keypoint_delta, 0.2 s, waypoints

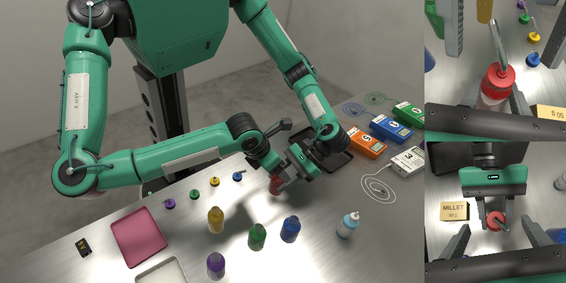R 169 591 487, 52 84 18, 43 -7 -90, 86. L 183 666 491, -72 64 -25, -33 0 94, 43. Camera 711, -2 70 71, 100 2 0

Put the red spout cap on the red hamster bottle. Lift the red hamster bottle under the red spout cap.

R513494504477512492482513495 L500499500503501491496501510
